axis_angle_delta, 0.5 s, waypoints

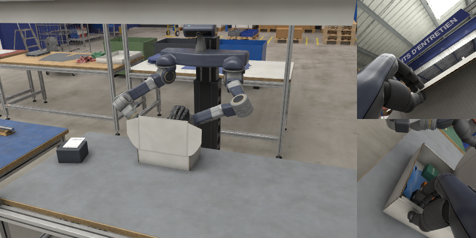R 509 -129 69, 0 14 -99, -1 99 14, 5, tips 15 35 124, 21 55 126, 4 56 126, -13 56 122, -28 90 109. L 571 27 223, 100 1 -8, -8 0 -100, 5, tips 16 -35 124, 21 -54 126, 4 -55 127, -13 -53 124, -27 -51 109. Base. Camera 1872 579 793, -86 -34 -37, -36 93 -3

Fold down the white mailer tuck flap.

right position: 0.0 0.0 0.0; rotation: 0.08 0.94 -0.34 0.1; gripper: 0.0; thumb: 0.1 1.0 -0.3; index: 0.0 -0.7 -0.2; middle: 0.0 -0.3 -0.2; ring: 0.0 -0.3 -0.1; little: 0.0 0.0 0.0
left position: 0.4 0.0 -1.2; rotation: -0.04 -1.00 -0.04 0.6; gripper: 0.0; thumb: 0.1 -1.0 -0.3; index: -0.1 0.6 -0.3; middle: 0.1 0.9 -0.4; ring: 0.1 0.6 -0.3; little: 0.0 0.0 0.0
base: 0.0 0.0 0.0
